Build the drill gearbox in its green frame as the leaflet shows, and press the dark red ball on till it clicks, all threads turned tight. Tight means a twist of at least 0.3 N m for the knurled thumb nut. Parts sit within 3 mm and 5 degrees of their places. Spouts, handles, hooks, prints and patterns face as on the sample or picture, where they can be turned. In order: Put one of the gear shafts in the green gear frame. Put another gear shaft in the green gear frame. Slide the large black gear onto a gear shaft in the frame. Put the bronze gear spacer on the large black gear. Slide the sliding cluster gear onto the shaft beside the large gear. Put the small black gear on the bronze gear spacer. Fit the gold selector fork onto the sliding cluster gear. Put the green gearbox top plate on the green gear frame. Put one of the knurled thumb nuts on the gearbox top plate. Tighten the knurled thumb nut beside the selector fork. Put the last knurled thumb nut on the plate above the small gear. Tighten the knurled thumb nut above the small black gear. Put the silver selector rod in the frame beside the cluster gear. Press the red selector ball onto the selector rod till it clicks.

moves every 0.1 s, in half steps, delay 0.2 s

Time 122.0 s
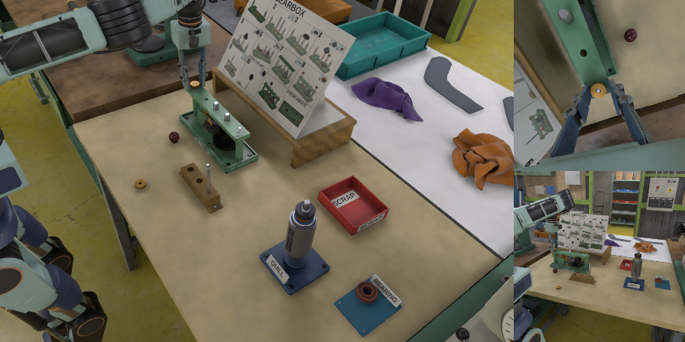C545 R457671515499600500425500434037e440585429

R502500498502382500500
R500500500502384500500e502502496
R500502498500384500500e498494500
R502500498500384498500
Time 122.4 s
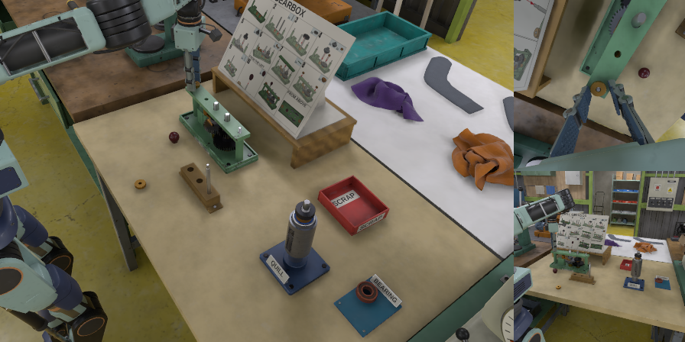C545 R457671514499600501504501400037e441586429

R500498500500384498500
R502500498500408500500
R502502500500456500500
R500500500500488500500
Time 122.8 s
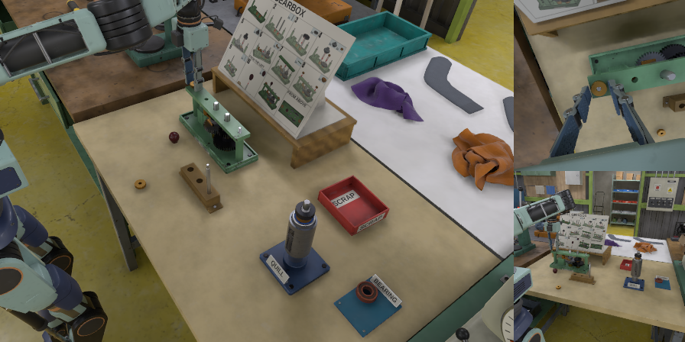C545 R458671514500600500574500433037e441587428

hold
hold
R500500500500502500463
hold
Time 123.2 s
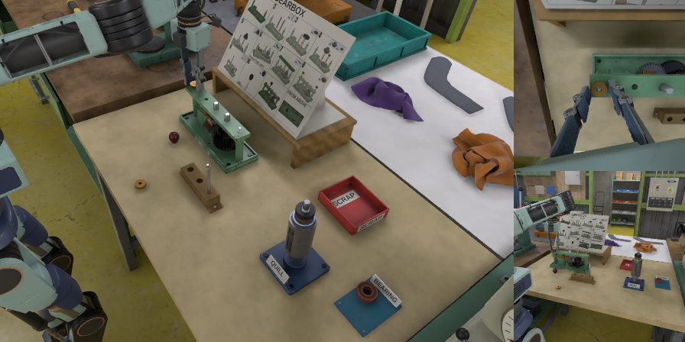C545 R458671514500600500578500437037e441587428

hold
R500500500
hold
hold
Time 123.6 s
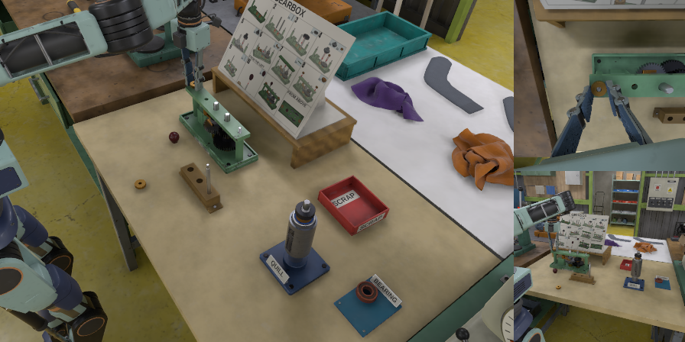C545 R458671514500600500577500436027e441587428

R500500500500524500500
R500500500500564500500
R500500500500594500500
R500500500500606500500
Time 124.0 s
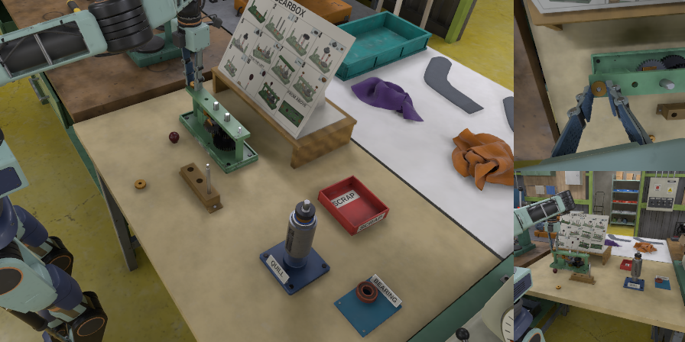C545 R457671514500600500562500421026e441586429

R500500500500606500500
R500500500500606500500
R500500500500604500500
R500500498500604500500
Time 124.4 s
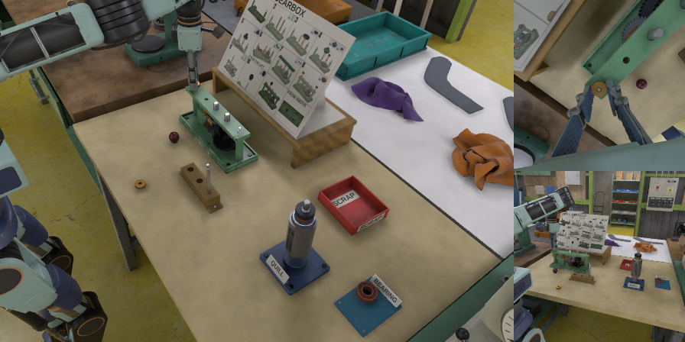C545 R457671515500600500488500401026e439582430

R500500498500606500500e490476508
R500500498500606500500
R500500498500604500500
R500500496500604500500
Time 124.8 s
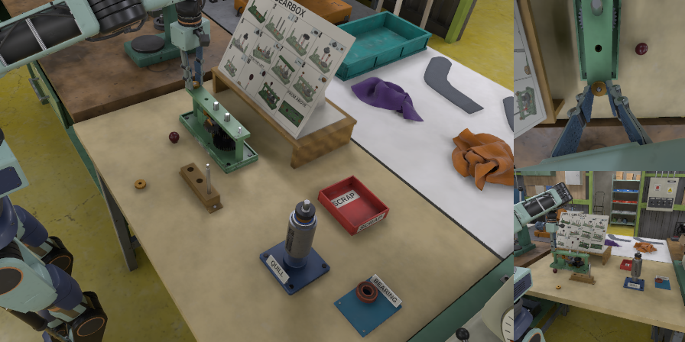C545 R458671515500600500421500439026e437578432

R500500496500604500500
R500500496500604500500
R498500496498608500500e494490504
R498500496498606500500
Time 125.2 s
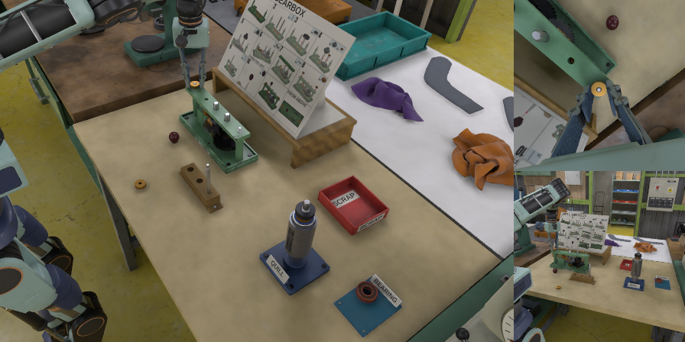C545 R458671515500600501401500512026e435574434

R498500496500604502500e498496500
R498500496500604502500e500500500
R496500496500604502500e504504496
R496500496500606502500
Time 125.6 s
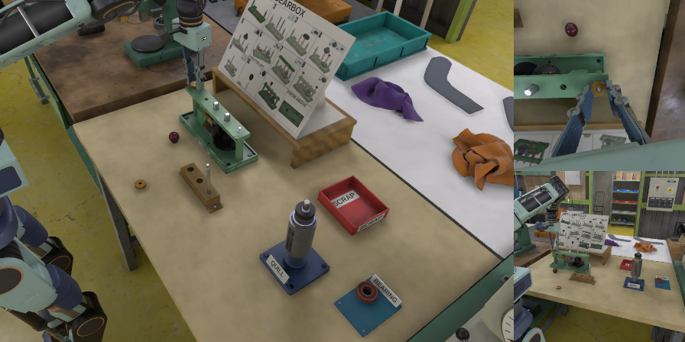C545 R459671515500600501439500579026e435574434

R496500496500600502500e500498500
R496500498500588502500e504506494
R496500498500576502500
R496500498500564502500e498498498
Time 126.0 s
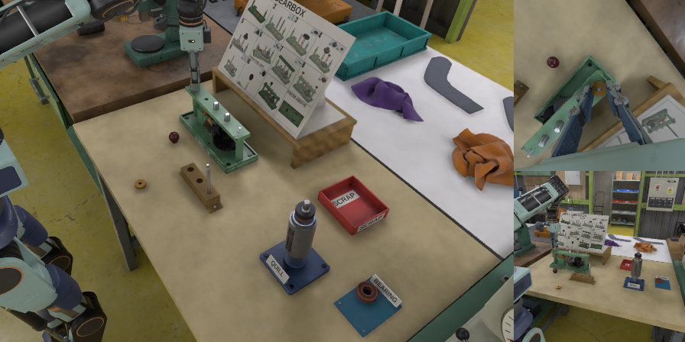C545 R459671515500600500507500600026e435574434

R494500498500552502500e504506494
R496500500500540500500
R496500500500526500500e504506496
R496500500500514502500
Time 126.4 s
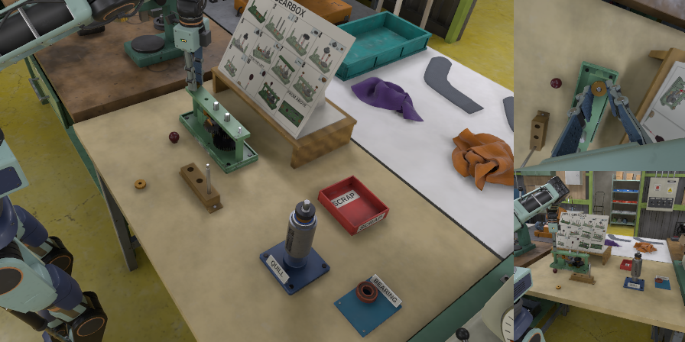C545 R459671514500600500543500590027e435574434

R496500500500508502500
hold
hold
R496500500500522500500
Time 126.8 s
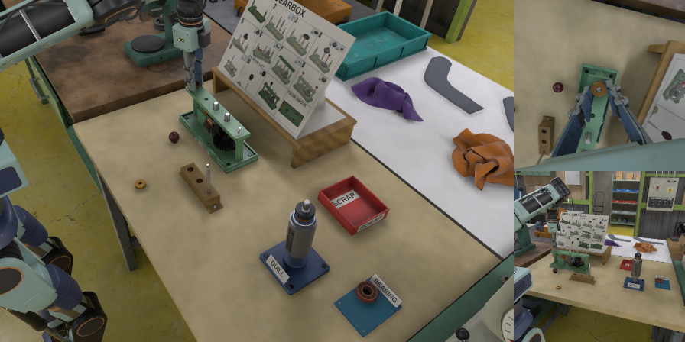C545 R459671514500600500547500588027e436575433

R496500500500534500500
R498500500500528502500
hold
R500500498
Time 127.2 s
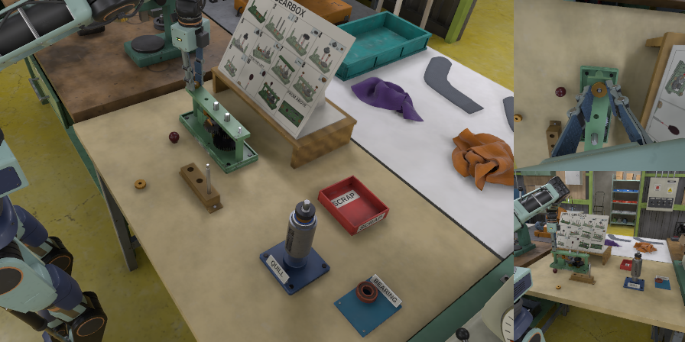C545 R458671515500600500559500581027e435574434

hold
R500500498500506500500
R500500498500516500500
R500500498500526500500
R500500498498522500500
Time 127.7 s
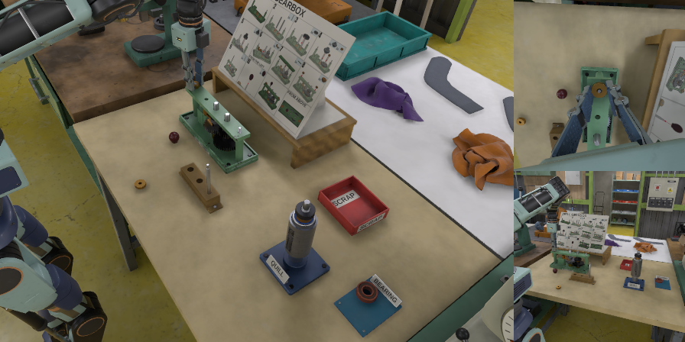C545 R458671515499600501561500579027e435574434

hold
hold
R500500498500516500500e502502496
R500500498500526500500e506508494
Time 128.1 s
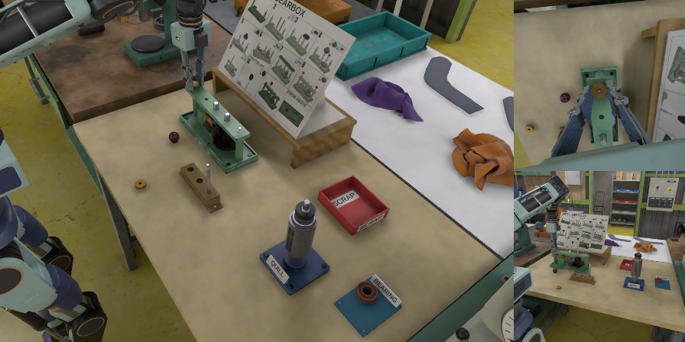C545 R458671515500600500570500572026e435573434

R498500498500520500500
hold
hold
R498500498500516500500
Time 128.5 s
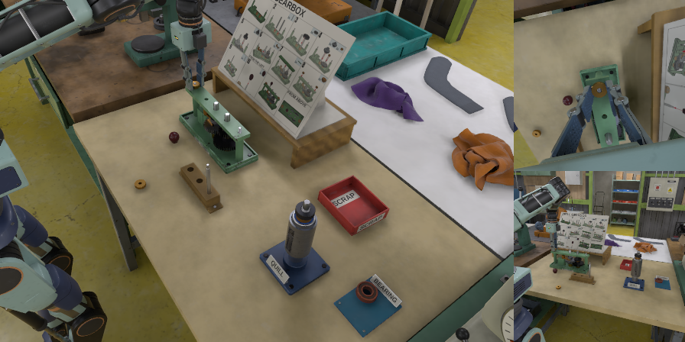C545 R458671515500600501577500564026e436574433

R498500498500526500500
hold
R500500496498512500500
hold
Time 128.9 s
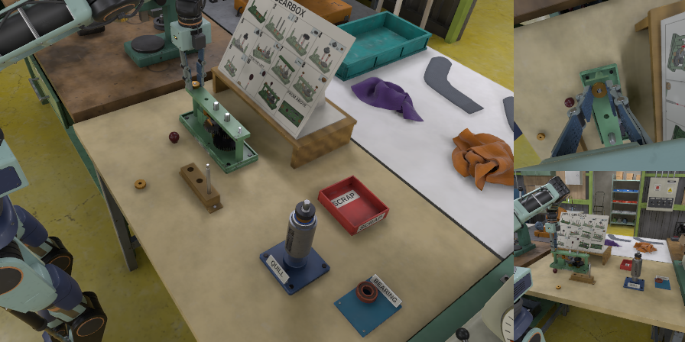C545 R458671515500600501582499557026e435574433

hold
R500500500500500500500
hold
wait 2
R500500498500500500516
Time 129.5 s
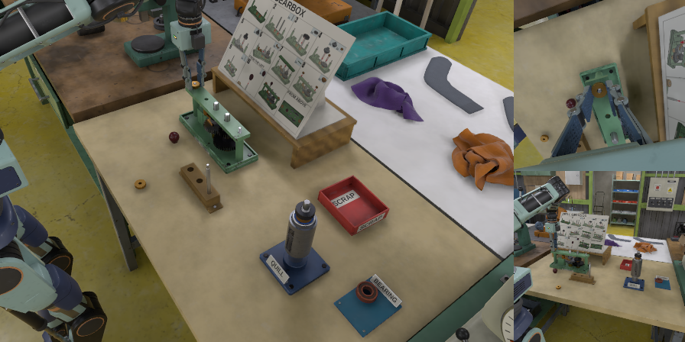C545 R458671515500600501583500557026e435574434

hold
hold
hold
R500498502
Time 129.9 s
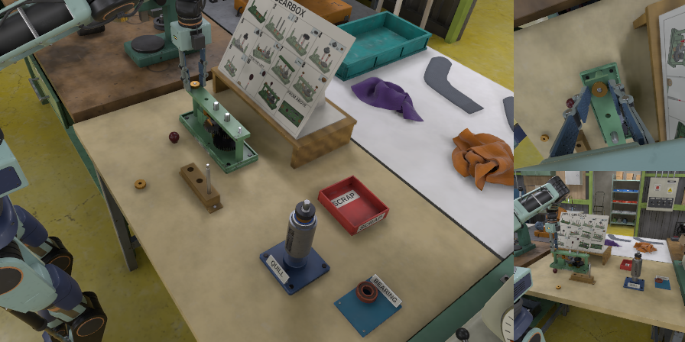C545 R458671514500600501583500556042e435574433

R498484498500504500500
R496466492
R488460472500490502500
R480466448500470502500
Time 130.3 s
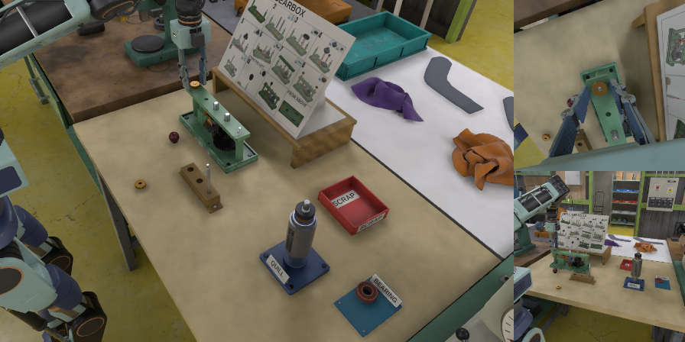C545 R458668514500600501584500555043e435571432

R474486426500452500500
R468506416498436500500
R466520414498428500500
R468524414500424502500
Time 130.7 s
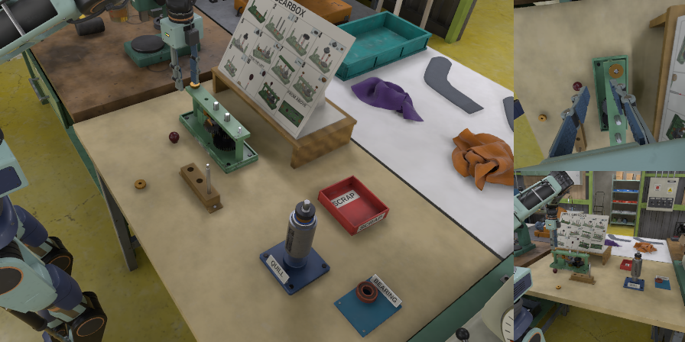C545 R452664499500600500561500579043e435564418

R468522416500426502500
R468524418498426502500
R468524418498424500500
R468524418498426500500e498510424
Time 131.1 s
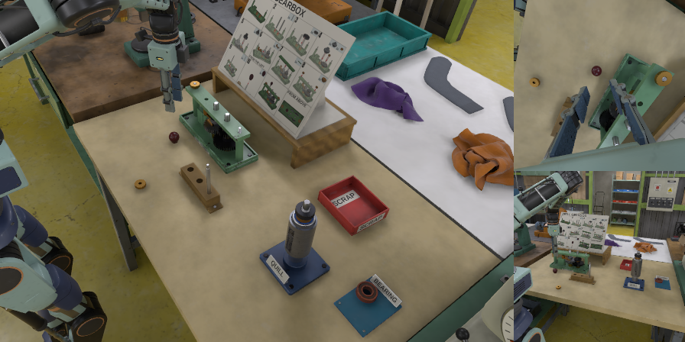C545 R445669481500600501509499600043e435563401

R468522418498426502500
R468524416498424502500
R468524418500426500500
R468524418500426500500
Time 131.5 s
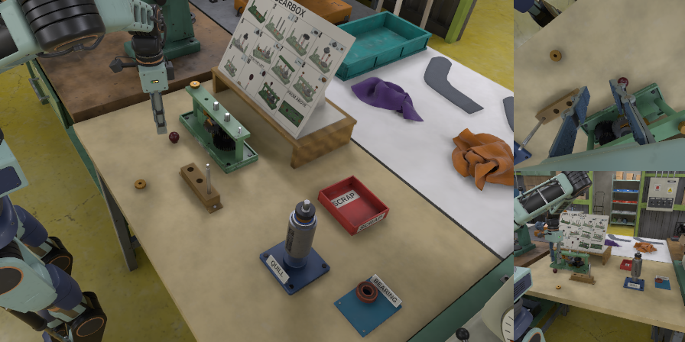C545 R438675463500600500454500589042e433565384

R468528416498426502500
R468532418498430502500e478518430
R472540432498446500500e484522444
R480546448498460500500
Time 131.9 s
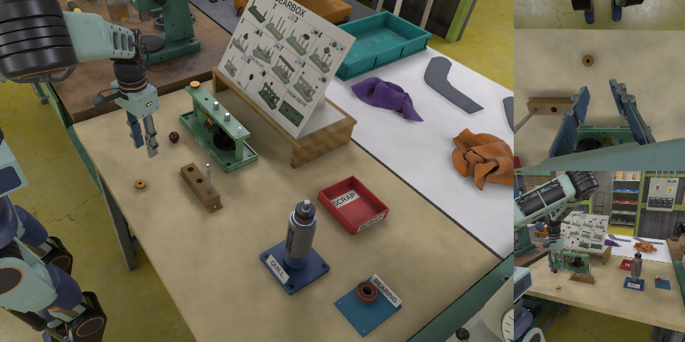C545 R431681445500600500415499552042e428567368

R488544470498478500500
R494536486500490500500
R498522496
hold
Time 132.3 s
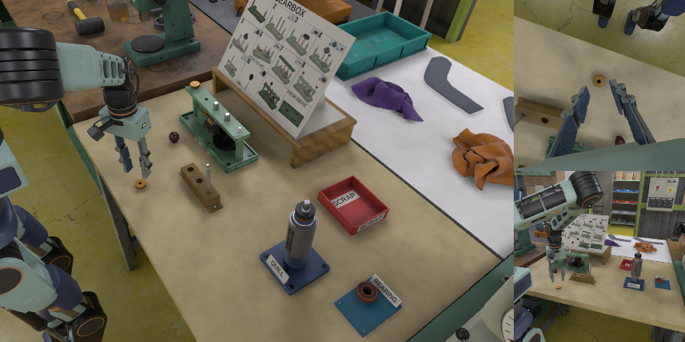C545 R428690437500600500406500534043e428572363

hold
hold
hold
R500512500
R500526500498500500500
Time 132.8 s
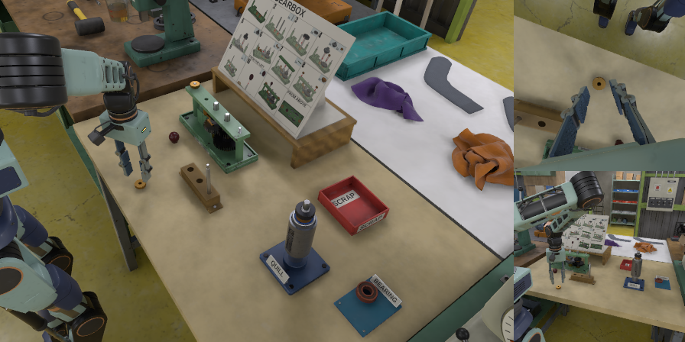C545 R428691437500600500406500534043e429573363

R500536500
R500536502
R500530500
R502522500
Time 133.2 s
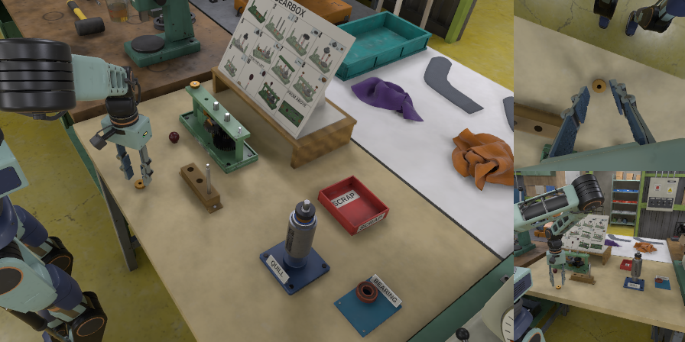C545 R428696437500600499406500534043e432577365

R500512500
hold
hold
hold
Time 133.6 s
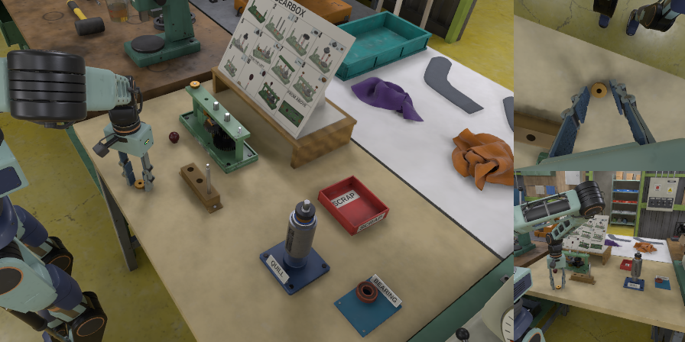C545 R429700437500600499406500534042e433580366

R500498500500500500475
hold
R500500500
hold
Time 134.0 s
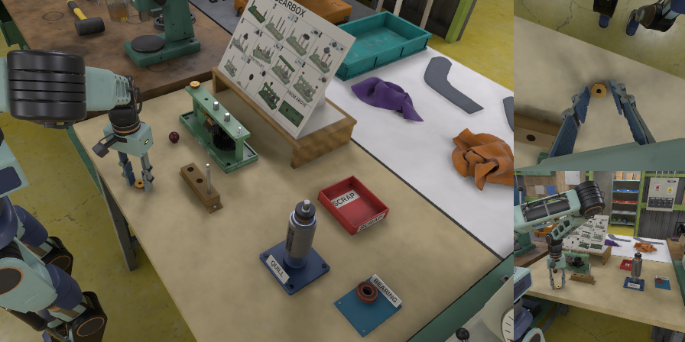C545 R428700437500600500406500534033e433580366

hold
hold
R500498500
R502482500
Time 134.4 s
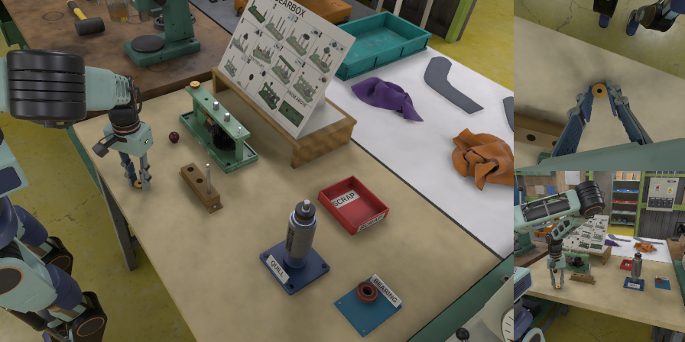C545 R428700437500600499406500534027e433580366

R506462502500496500500
R520446508500480500500
R538438514500462500500
R554444522500444502500e492482498
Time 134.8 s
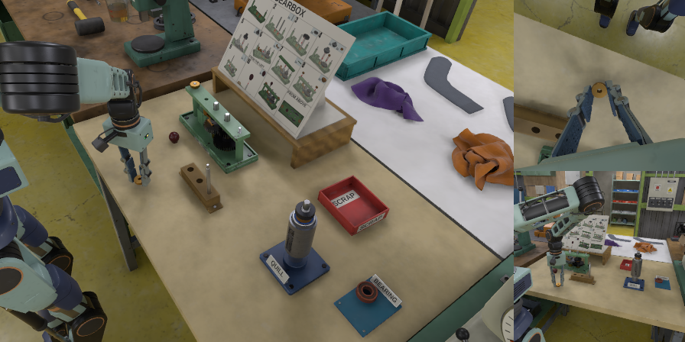C545 R430693438500600500404500528027e430574365

R562456526500432502500e504504504
R568464528500426500500e512514508
R568468528500426498500
R568470528500424498500
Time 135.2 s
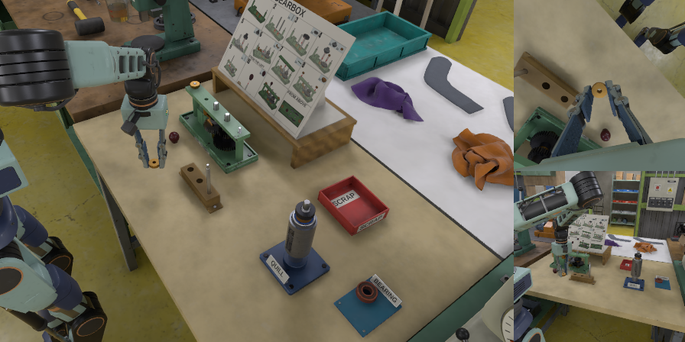C545 R443683443499600500402499482027e430573366

R566472526500426498500
R566472526500426500500
R568472526500424500500e512496532
R568472528500424498500
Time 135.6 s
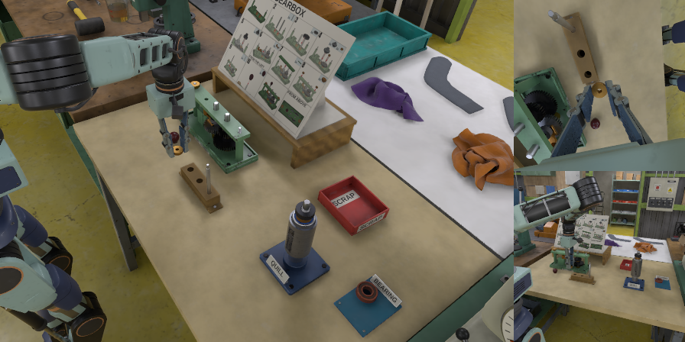C545 R458676449499600499426499432027e434577370

R568470528502424498500
R566472526502426498500e514504536
R568472526500426498500e512496542
R570470528500426498500
